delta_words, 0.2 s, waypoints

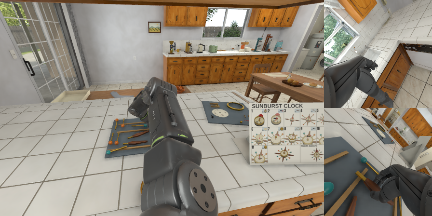R -43 535 650, 0 100 0, 99 0 16, 18, tips 13 23 104, 21 53 106, 6 53 105, -8 34 49, -17 32 46. L -483 181 -350, 0 100 0, 98 0 -22, 81, tips 13 10 103, 18 -89 104, 3 -90 105, -11 -90 102, -24 -88 86. Base. Head -77 30. Camera 571, 0 50 87, 100 0 0

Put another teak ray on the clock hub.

R left 5 up 35 near 15 ccw 6 close 14t502518494i498490497m499492497r500500500l500501500 L near 1 tipaway 0 B500500500 E501500
